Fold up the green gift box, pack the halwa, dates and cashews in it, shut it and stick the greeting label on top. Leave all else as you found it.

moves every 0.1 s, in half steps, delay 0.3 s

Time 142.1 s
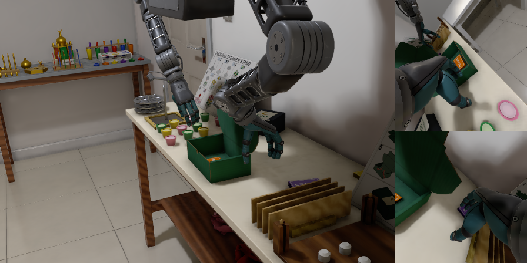C520 R538623537497600494589505545075t515501624i521592625m504592625r487593622e543530452 L481619625516597516465490593065t515493625i521413625m504413626r487412622e447509704

R591520511504530512500
R572530507505526504500
R544550506504516495500e500530522
R524562503502506487500e491536525
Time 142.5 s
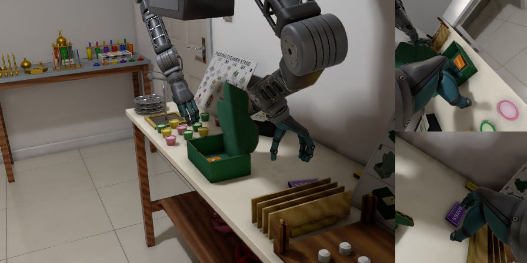C520 R558624539487599498596513525075t515501624i521592625m504592625r487593622e549529454 L481619625516597516465490593065t515493625i521413625m504413626r487412622e447509704

R510546502
R500518500500500496500
hold
hold
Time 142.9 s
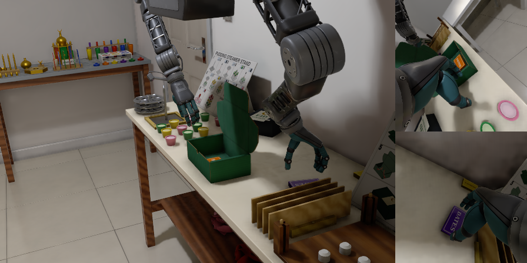C520 R569634541489599502599511513075t515502624i521592625m504592625r487593622e550535458 L481619625516597516465490593065t515493625i521413625m504413626r487412622e447509704

R503506501501500497500t500494500i500506500m500507500r500506500
R507514501501500493500t500484497i500517497m500518498r500518498
R507518501501500493500t500484497
R505518502501500493500r500511498
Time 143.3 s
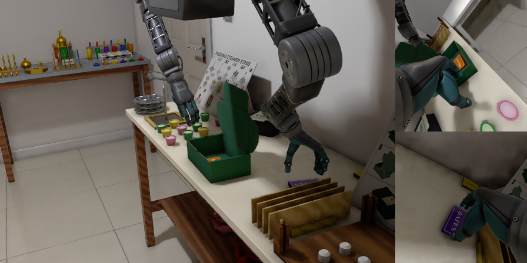C520 R569636541491600502599509513076t515501624i521592625m504592625r487593622e549536459 L481619625516597516465490593065t515493625i521413625m504413626r487412622e447509704

R506516499501502493500
R504518500501502493500
R502520499501500493500
R500524500
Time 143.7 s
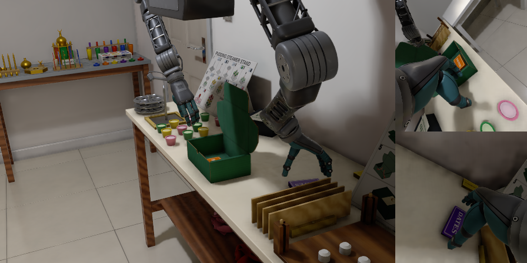C520 R571640541496600503599504513096t515485622i521608623m504609624r487610620e548538461 L481619625516597516465490593065t515493625i521413625m504413626r487412622e447509704

R500528500501500497500
R501530502
R500520500
hold
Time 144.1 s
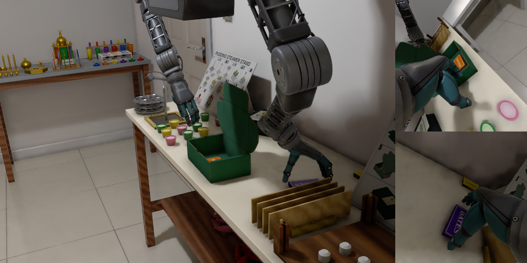C520 R571644541500600503599500512096t515484621i521609623m504609623r487610620e546541462 L481619625516597516465490593065t515493625i521413625m504413626r487412622e447509704

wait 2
Rt500505502i500495502m500496502r500494502
Rt500506502
Rm500495502
Rt500503501m500495500r500495500
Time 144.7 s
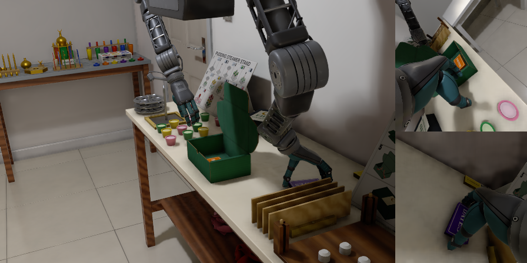C520 R571647541500600504599499512096t515484621i521609623m504609623r487610620e545543464 L481619625516597516465490593065t515493625i521413625m504413626r487412622e447509704

Ri500494501m500495500r500496500
Ri500492501m500495500r500496500
Rt500497499m500495500r500495500
Ri500499500m500495500
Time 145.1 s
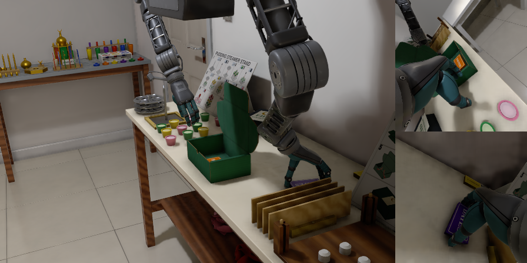C520 R571647541500600504599499512096t515490623i521604624m504605625r487605622e545543464 L481619625516597516465490593065t515493625i521413625m504413626r487412622e447509704

Rm500495500r500496500
Rm500495500r500495500
Rm500495500
Rt500502501i500498500m501500500r500496500
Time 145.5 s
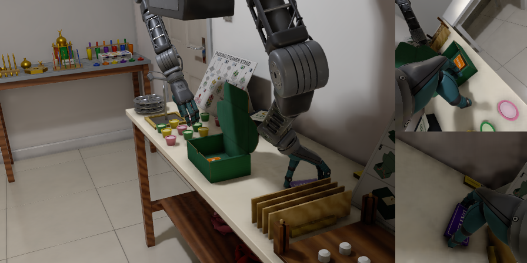C520 R571647541500600504599499512095t515488623i521597625m504598625r487598622e545543464 L481619625516597516465490593065t515493625i521413625m504413626r487412622e447509704

Rt500508502i500496501
Rt500513503i500493501m500499500r500499500
Rt500513503i500494501m500497500
Rt500514503i500493500m499494500r500498500
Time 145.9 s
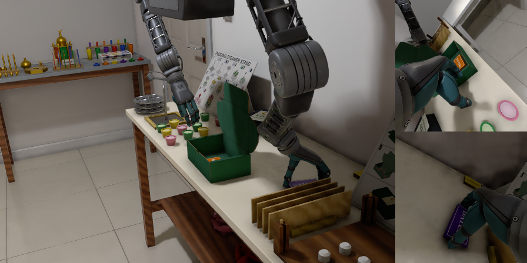C520 R571647541500600504599499512095t515486622i521598625m504594625r487593622e545543464 L481619625516597516465490593065t515493625i521413625m504413626r487412622e447509704

Rt500512503m500494500
Ri500493500r500497500
Rt499512503
Rr501497500
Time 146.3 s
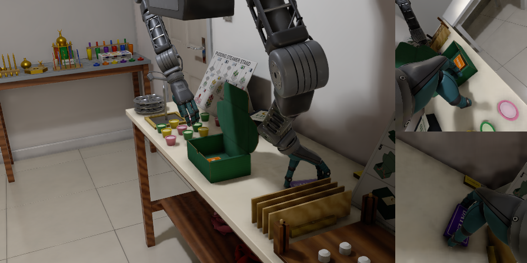C520 R571647541500600504599499512090t515490624i521594626m504595625r487594622e545543464 L481619625516597516465490593065t515493625i521413625m504413626r487412622e447509704

hold
R500498500
R497482499499500503500
R495462498499500507500
R493438499498500513500e524464474
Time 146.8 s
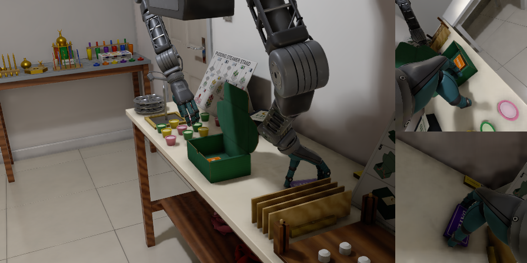C520 R571647541500600504599499512089t515489623i521593625m504593625r488593621e545543464 L481619625516597516465490593065t515493625i521413625m504413626r487412622e447509704

R488420499498498517500e531452468
R481410499498498522500e530446466
R470416495496494522500e524448469
R450444495496482509500e508464477
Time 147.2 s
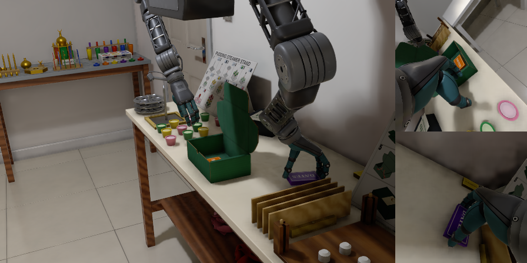C520 R570638541494600502599506512089t515489624i521593625m504593625r488593621e547539461 L481619625516597516465490593065t515493625i521413625m504413626r487412622e447509704

R428474493496472493500
R403492492497466486500
R393496491496466484500
R392496493496466484500
